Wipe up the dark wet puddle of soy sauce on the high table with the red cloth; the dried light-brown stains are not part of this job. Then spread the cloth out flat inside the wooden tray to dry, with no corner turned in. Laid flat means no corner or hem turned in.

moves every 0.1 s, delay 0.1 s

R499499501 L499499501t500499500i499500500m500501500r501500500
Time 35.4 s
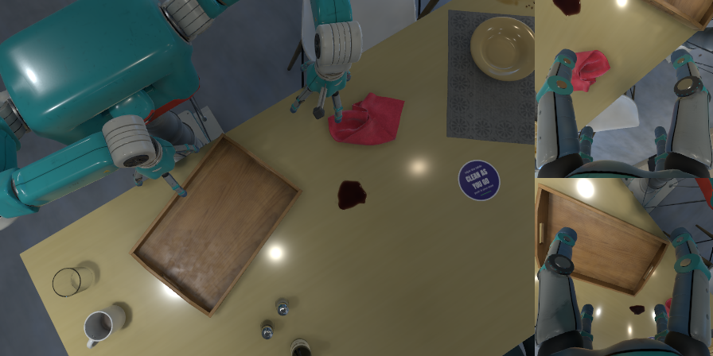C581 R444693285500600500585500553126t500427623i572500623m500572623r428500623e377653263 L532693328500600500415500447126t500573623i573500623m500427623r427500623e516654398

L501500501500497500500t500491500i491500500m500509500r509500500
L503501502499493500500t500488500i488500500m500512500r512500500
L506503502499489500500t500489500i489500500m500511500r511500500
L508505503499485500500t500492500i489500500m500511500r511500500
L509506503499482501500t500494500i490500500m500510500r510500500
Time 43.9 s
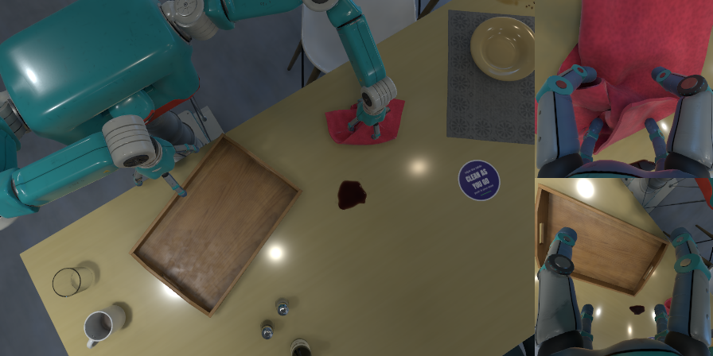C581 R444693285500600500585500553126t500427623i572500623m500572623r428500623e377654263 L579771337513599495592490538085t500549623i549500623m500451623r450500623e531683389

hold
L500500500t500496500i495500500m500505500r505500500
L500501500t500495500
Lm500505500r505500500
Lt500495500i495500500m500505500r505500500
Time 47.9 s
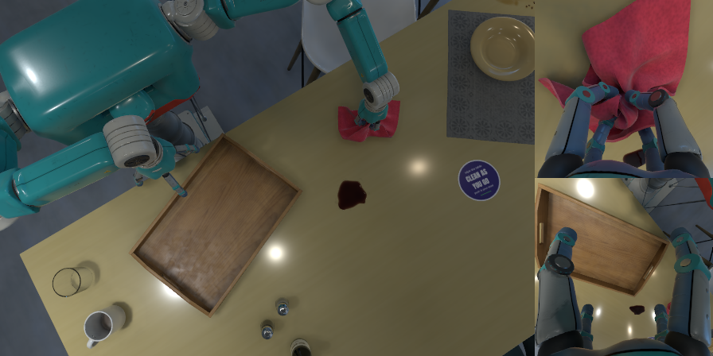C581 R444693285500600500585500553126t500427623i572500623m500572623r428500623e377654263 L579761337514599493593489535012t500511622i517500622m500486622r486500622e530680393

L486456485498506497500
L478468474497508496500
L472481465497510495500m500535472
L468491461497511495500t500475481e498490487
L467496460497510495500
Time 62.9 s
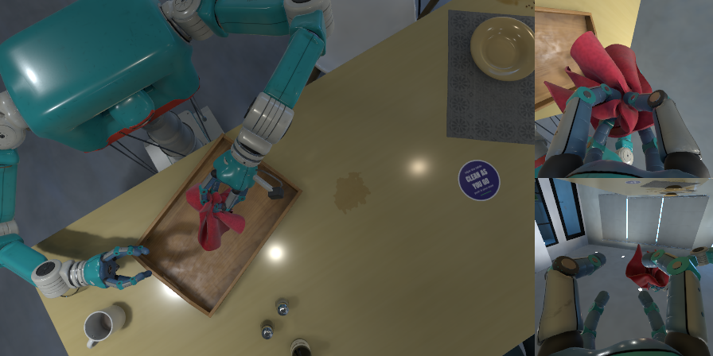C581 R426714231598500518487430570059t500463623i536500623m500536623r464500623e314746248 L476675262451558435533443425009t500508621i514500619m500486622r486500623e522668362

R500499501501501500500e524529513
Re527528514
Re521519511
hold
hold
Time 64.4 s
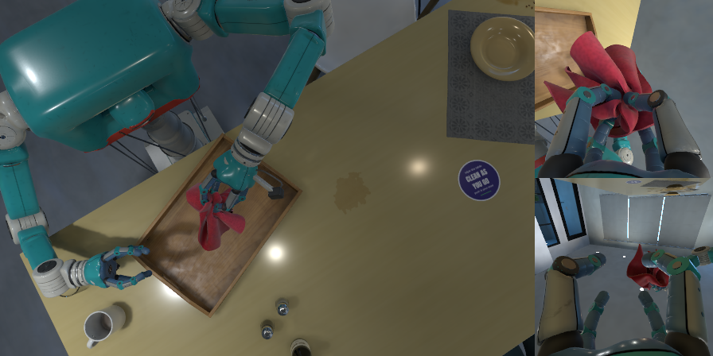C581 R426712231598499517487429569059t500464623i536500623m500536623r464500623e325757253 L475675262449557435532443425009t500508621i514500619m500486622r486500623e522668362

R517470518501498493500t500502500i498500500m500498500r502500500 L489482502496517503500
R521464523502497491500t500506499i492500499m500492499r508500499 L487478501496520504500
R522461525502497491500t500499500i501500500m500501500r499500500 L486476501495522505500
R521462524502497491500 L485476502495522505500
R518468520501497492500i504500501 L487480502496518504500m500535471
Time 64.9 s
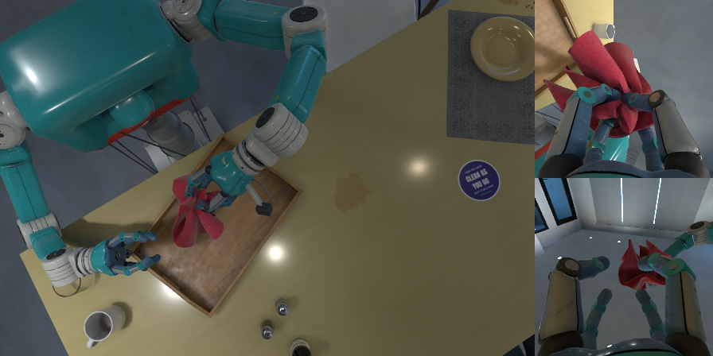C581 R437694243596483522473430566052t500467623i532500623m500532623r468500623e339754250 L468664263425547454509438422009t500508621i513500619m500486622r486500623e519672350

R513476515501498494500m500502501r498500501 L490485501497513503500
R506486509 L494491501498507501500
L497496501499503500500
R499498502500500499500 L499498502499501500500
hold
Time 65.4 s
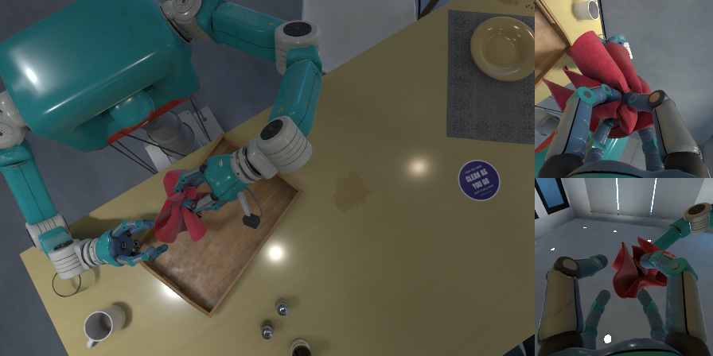C581 R441688247595478524467431565055t500466623i534500623m500534623r466500623e344752249 L465660263419544462501436423009t500508621i513500618m500486622r486500623e516673345

R500499501
hold
hold
hold
hold
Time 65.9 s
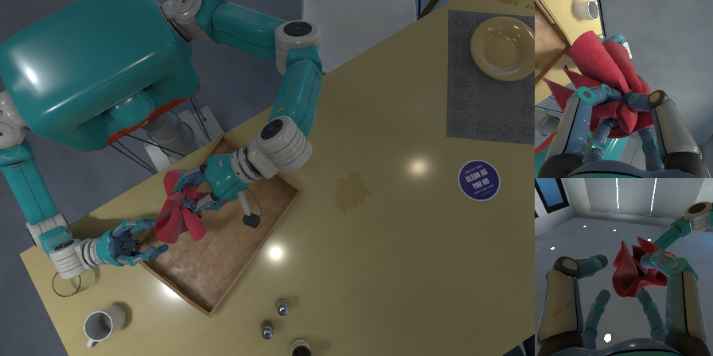C581 R441688247594477524467431565055t500466623i534500623m500534623r466500623e344752250 L465660263419544462501436423009t500508621i513500618m500486622r486500623e516673345

hold
hold
hold
hold
R512496505t500504501i495500500m500494500r506500500
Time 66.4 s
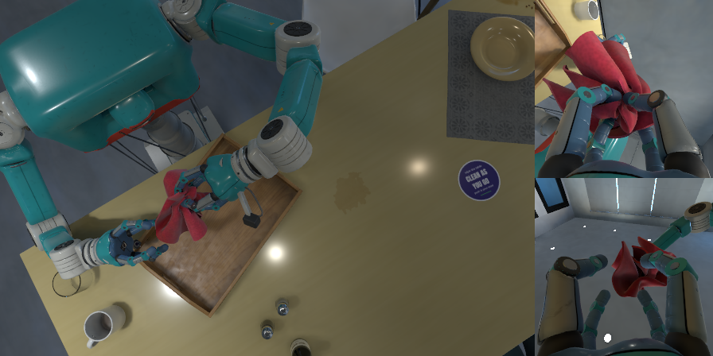C581 R441688247594477524467431565055t500466623i534500623m500534623r466500623e344752250 L465660263419544462501436423009t500508621i513500618m500486622r486500623e516673345

R525493508
R529491509t500505500i494500500m500494500r506500500
R526492508t500506500i494500500m500494500r506500500
R522493507t500506500i494500500m500494500r506500500 L499498501
R520494507t500506500i494500500m500494500r506500500
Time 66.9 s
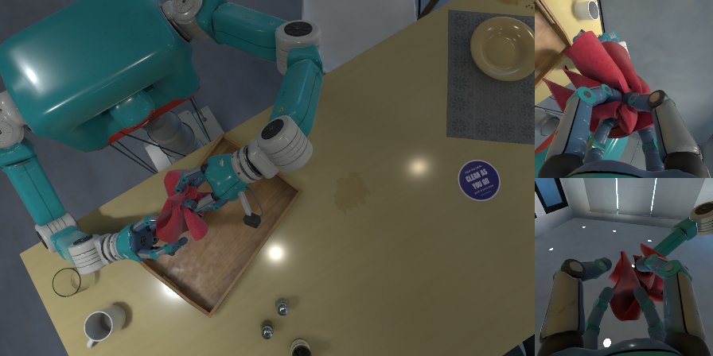C581 R455684250594477524467431565038t500474624i527500623m500526624r474500624e355748249 L466660263419544462501436423009t500508621i513500618m500486622r486500623e516673345

R516495506t500506500i494500500m500494500r506500500
R511496504t500506500i494500500m500494500r506500500
R504497502t500506500i494500500m500494500r506500500
Rt500506500i494500500m500494500r506500500
R499498501t500506500i494500500m500494500r506500500
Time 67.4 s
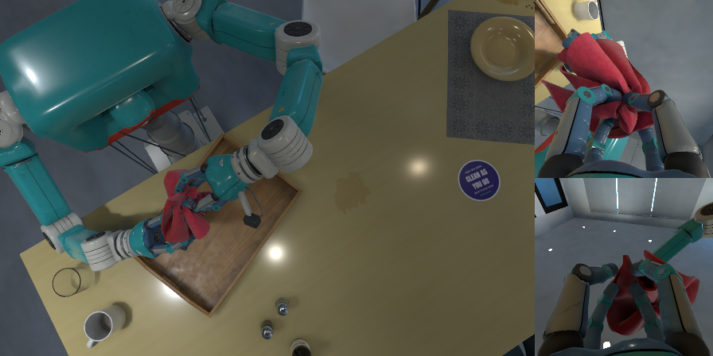C581 R460683251594477524467431565021t500483624i518500624m500518624r482500624e359746249 L466660263419544462501436423009t500508621i513500618m500486622r486500623e516673345

Rt500506499i494500499m500494499r506500499
Rt500506499i494500499m500493499r507500499
Rt500505500i494500500m500494500r506500500
Rt500504500i495500500m500494500r505500500
Rt500505500i494500499m500493499r507500499
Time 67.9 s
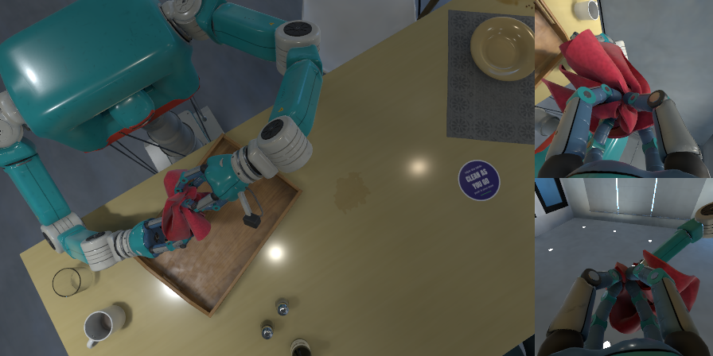C581 R460683251594477524467431565008t500491624i512500624m500512625r488500625e359746249 L466660263419544462501436423009t500508621i513500618m500486622r486500623e516673345

Rt500506500i493500499m500491499r508500499
Rt500506499i492500499m500491499r509500499
Rt500502499i491500499m500495498r505500498
Ri489500500m500495496
Rt500515492i479500487m500474487r524500486
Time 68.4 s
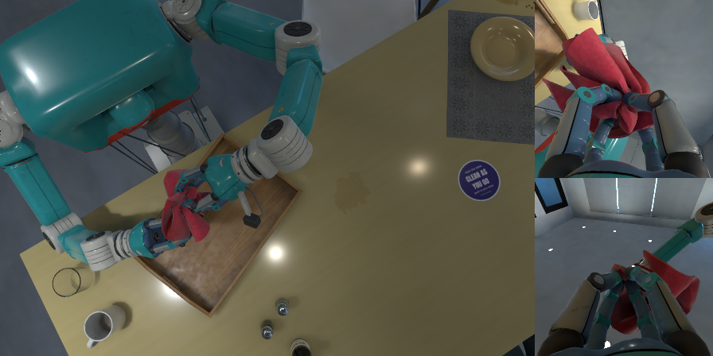C581 R460683251594477524467431565006t500492625i510500627m500511627r489500627e359746249 L466660263419544462501436423009t500508621i513500618m500486622r486500623e516673345

Rt500525483i466500471m500461473r537500472
Rt500531475i460500455m500453458r544500458
Ri461500458
Ri462500461
Ri462500462
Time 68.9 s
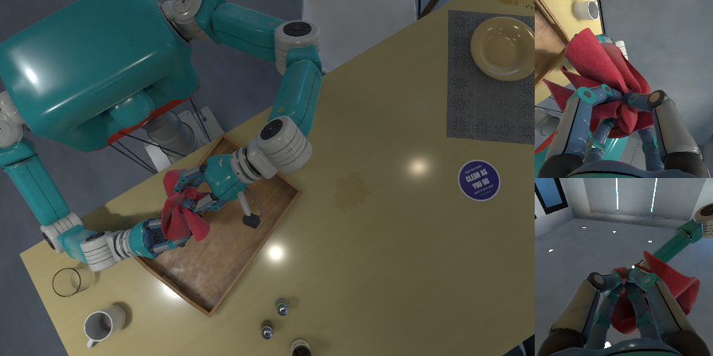C581 R460683251595477524467431565002t500494624i507500624m500509626r491500626e359746249 L466660263419544462501436423009t500508621i513500618m500486622r486500623e516673345

R500499502500500500500
hold
R499499501
hold
R499498500495501499500 L500499501500500500500
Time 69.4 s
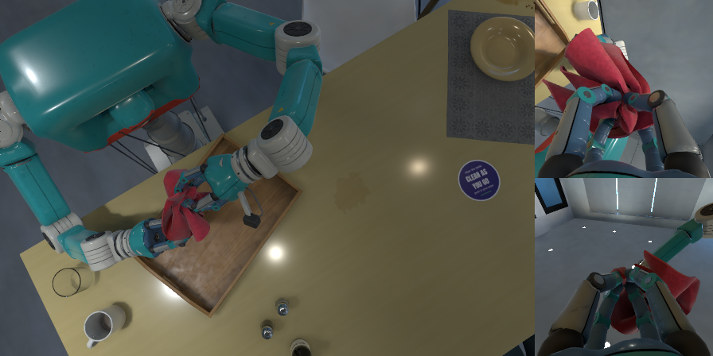C581 R460683251595478524467431565002t500494624i507500624m500509626r491500626e359746249 L466660263419544462501436423009t500508621i513500618m500486622r486500623e516673345

R498496499487504499500 L501499500500499500500
R497495498478506498500 L502499500499498500500
R495493497469508497500 L503498500499496501500
R495492496464510497500 L504499500499496501500
R495492495463511497500i462500463 L504500499499496500500
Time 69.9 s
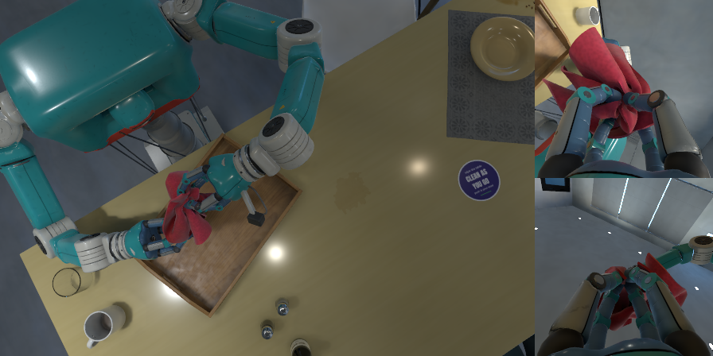C581 R459681249597484521475468592002t500493624i507500624m500509627r491500626e356740244 L467660262420543457507436423009t500508621i513500619m500486622r486500623e518673347

R496493496463510497500r542500459 L504500498499496500500
R496493496462508497500 L505500499499496501500
R495492496461507498500e491483491 L505502499500495501500
R495492495462507499500e491482491 L505503498500495501500
R495492496462507500500m500454457 L504503498499496500500
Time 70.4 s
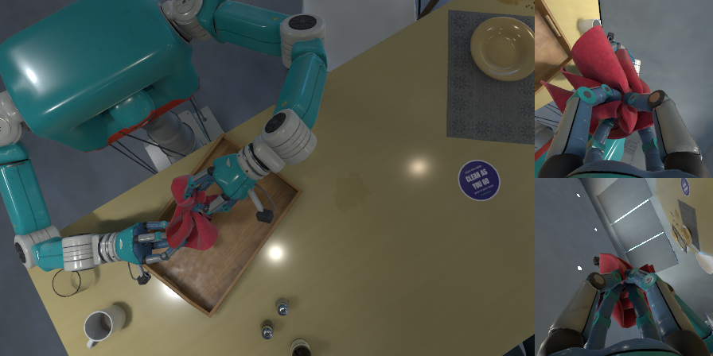C581 R457678246599493514490537592004t500492625i506500623m500510627r492500625e350730239 L470661260424542450514436425009t500508621i513500619m500486622r486500623e519674350

R496493496461506500500 L504503497499496500500
R496492496461505500500r541500460 L504504497499495501500
R495492496462505500500 L503505496499495501500
R495492496462504501500i465500465m500453456 L503505496499495501500
R495492495461503503500 L502505495500495501500
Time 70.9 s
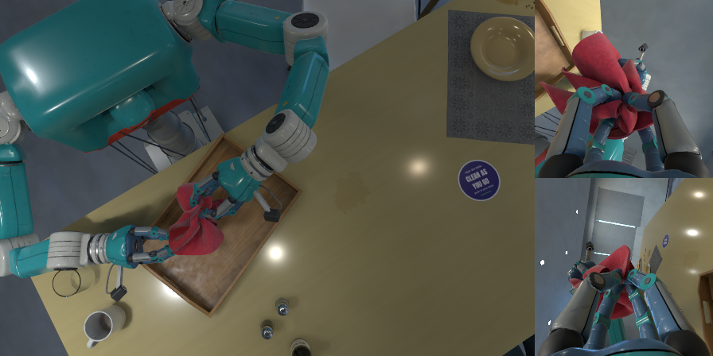C581 R454675243600501506496589545005t500492625i504500623m500510628r493500624e344718234 L473664258428540443521435427009t500508621i513500619m500486622r486500623e521675352

R496492495461502504500r540500461e492477496 L501506495500495501500
R496492496461502503500 L501506494499495501500
R496493497466501503500 L501505495499495500500
R497495498474500503500e488475498 L499503496499496500500
R499496500480500502500e479456500 L498501497e500497501
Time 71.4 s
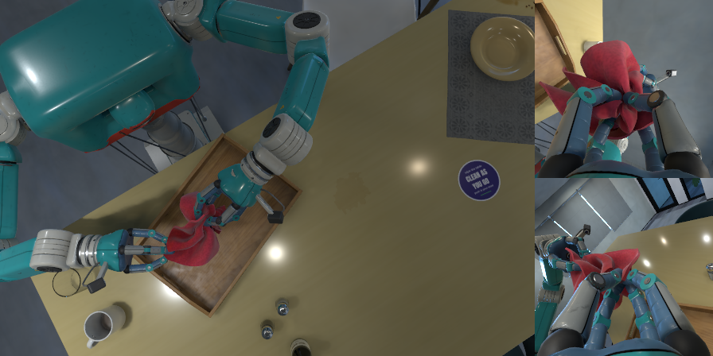C581 R453673240600510500490598483005t500492625i504500622m500511628r494500624e339705233 L474668254433539437528434430009t500508621i513500619m500486622r486500623e522677353

R499495501482500502500i466500466m500452455e472435506 L499501497500498501500e501497501
R498494501483499502500r539500462e473426513 L499499498500497501500
R497498500485499502500e480430520 L499503499500497500500
R498497498486500503500e488437524 L499500499
R497498498487500503500e495446525 L499500498500498500500
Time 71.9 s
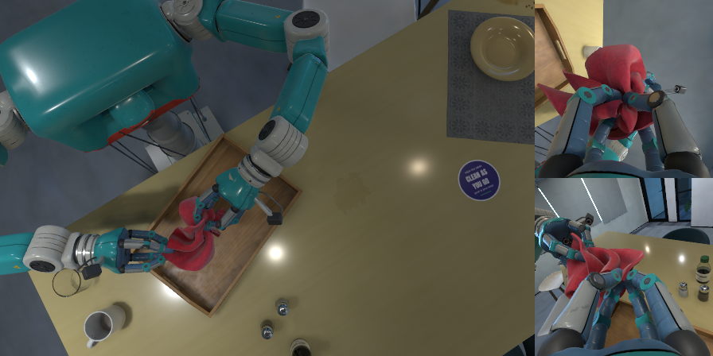C581 R452671239599513497487588455006t500492625i503500622m500511628r494500624e328670241 L473669253435539435530434431009t500508621i513500619m500486622r486500623e522676353

R497498498487499503500e499457524 L499500497500498501500
R498497499487499503500e501466520 L498500498499498501500
R498497498484499503500 L498501498499497500500
R497495497474499505500 L498502495500496500500
R496494496467499506500 L497502493500496501500
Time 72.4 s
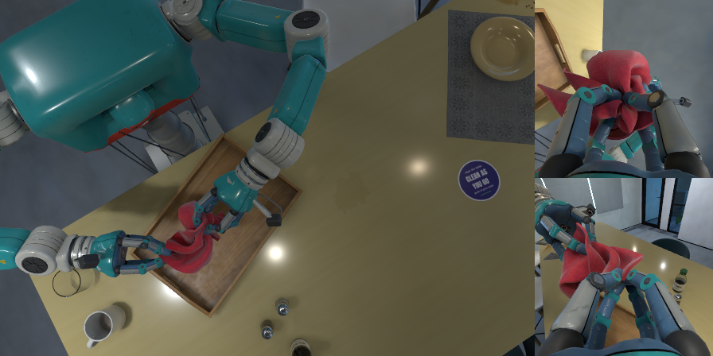C581 R451670237598517494484569429006t500492625i503500622m500511628r494500624e328651252 L473670250438538432534434433009t500508621i513500619m500486622r486500623e522675353

R497494497470498505500 L497502494500496501500
R498496498479499504500 L497501496500497500500
R499497499489500502500 L499500498499498500500
R499498501497500501500
hold
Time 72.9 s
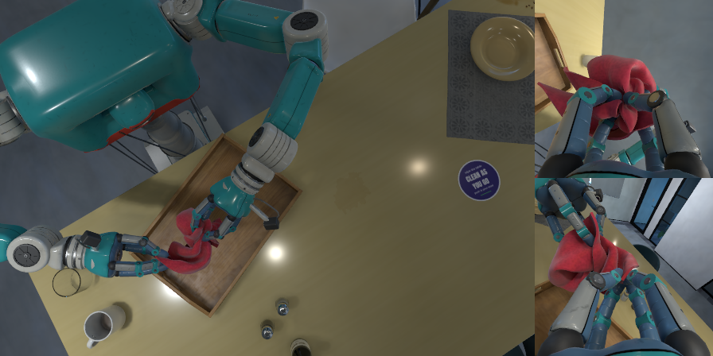C581 R450669236597521489482541411006t500492625i504500622m500511628r494500624e329646256 L472672248440537429537434434009t500508621i513500619m500486622r486500623e521675352

hold
hold
hold
hold
hold
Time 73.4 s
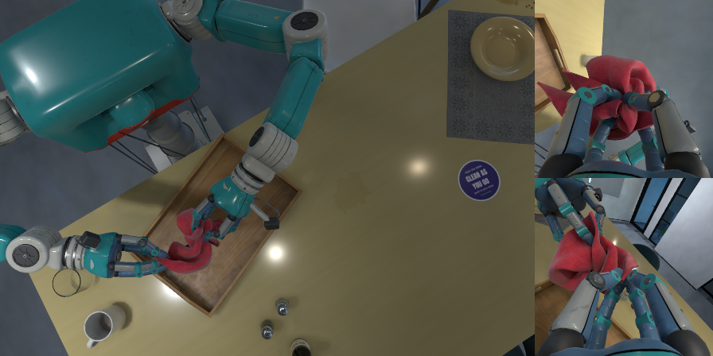C581 R450669235597521489481541411006t500491625i504500622m500511628r495500623e329646256 L472672248440537429537434434009t500508621i513500619m500486622r486500623e521675352

hold
hold
hold
hold
hold
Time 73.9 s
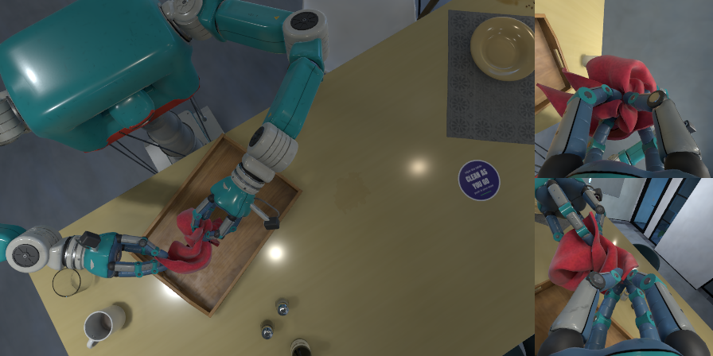C581 R450669236597521489481541411006t500491625i504500622m500511628r495500623e329646256 L472672248440537429537434434009t500508621i513500619m500486622r486500623e521675352

hold
hold
hold
hold
hold
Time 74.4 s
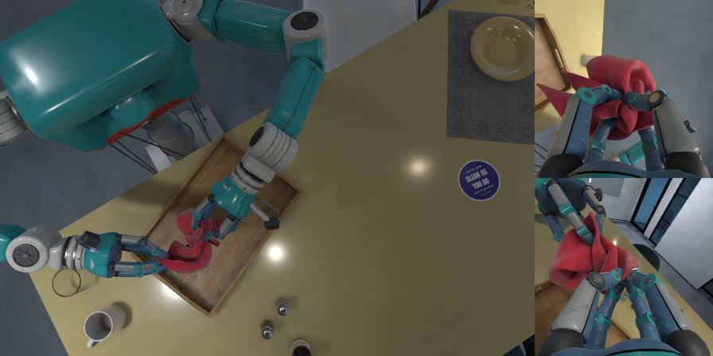C581 R450669236597521489481541411006t500491625i504500622m500511628r495500623e329646256 L472672248440537429537434434009t500508621i513500619m500486622r486500623e521675352

hold
hold
hold
hold
hold
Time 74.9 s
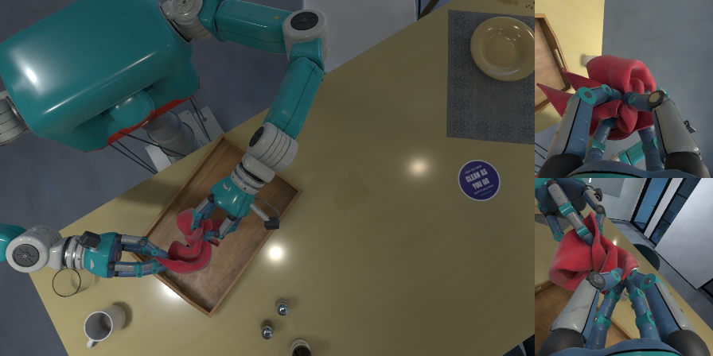C581 R450669236597521489481541411006t500491625i504500622m500511628r495500623e329646256 L472672248440537429537434434009t500508621i513500619m500486622r486500623e521675352

hold
hold
hold
hold
hold
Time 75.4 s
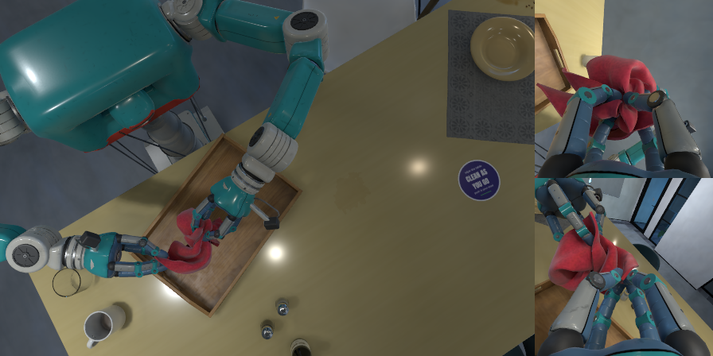C581 R450669236597521489481541411006t500491625i504500622m500511628r495500623e329646256 L472672248440537429537434434009t500508621i513500619m500486622r486500623e521675352

L499498501500500500500t500478483m500534473r535500471
L499499501t500489491i483500489m500522484r523500483
Lt500511500i505500501m500498498r498500497
Lt500523502i520500504m500482501r481500500
Lt500526502i522500503m500480501r479500500
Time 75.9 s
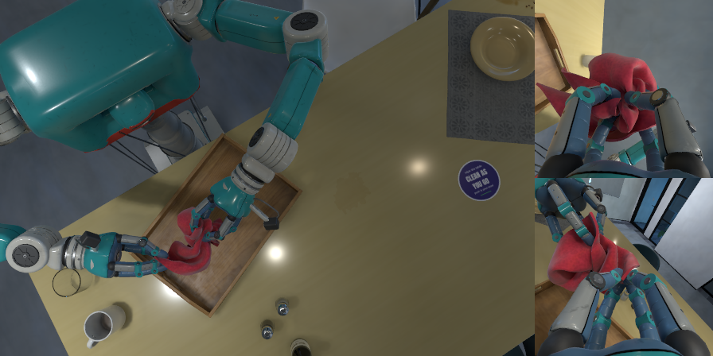C581 R450669236597521489481541411006t500491625i504500622m500511628r495500623e329646256 L472672248440537429537434434025t500518622i520500621m500480622r481500622e521675352

Lt500520502i519500502m500481501r480500501
Lt500507500i509500500m500491500r491500500
Li501500500m500498500r498500500
Lt500498500m500502500r502500500
L500499501
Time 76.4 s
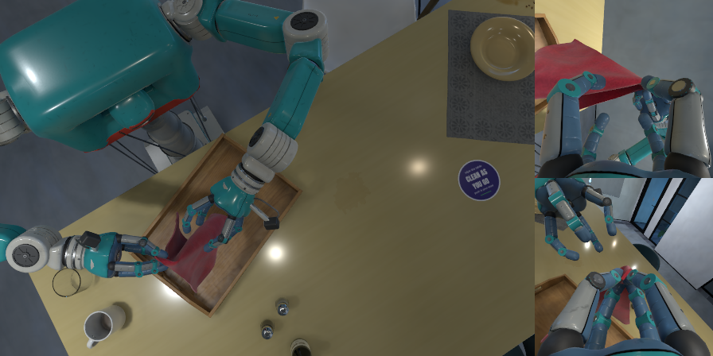C581 R450669236597521489481541411006t500491625i504500622m500511628r495500623e329646256 L472672248440537429537434434058t500535623i536500623m500464623r464500623e521675352

hold
L501499503i499500500
L503499505
L507498508
L510497511
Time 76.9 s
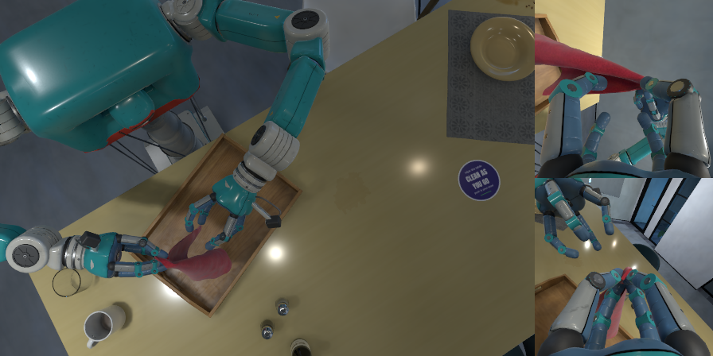C581 R450669236597521489481541411006t500491625i504500622m500511628r495500623e329646256 L474672249440537429537434434055t500534623i534500623m500466623r466500623e522675354

L513496514
L515496517
L516497519
R500498501501500500500 L516500521501500501500
R501498501506502499500 L514504521502498505500
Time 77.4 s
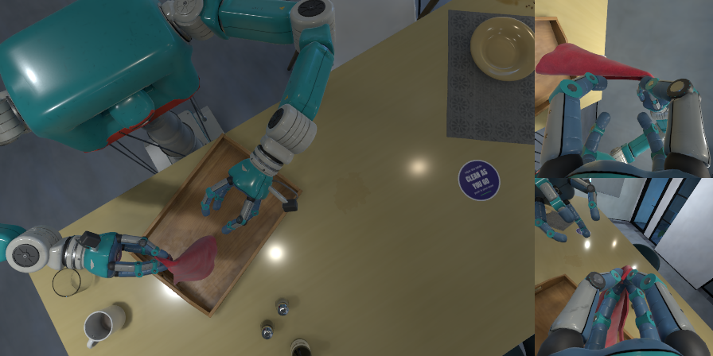C581 R450668236597521490482542411006t500491625i504500622m500511628r495500623e329646257 L482671258440537429538435434055t500534623i534500623m500466623r466500623e526677363

R502498500512504499500 L511507520504495509500
R503497499519505498500 L508511518506492515500
R504496500524507497500 L505513518508490519500
R505496500526508498500 L503515518509489521500
R504496498526508498500 L502517518509489521500
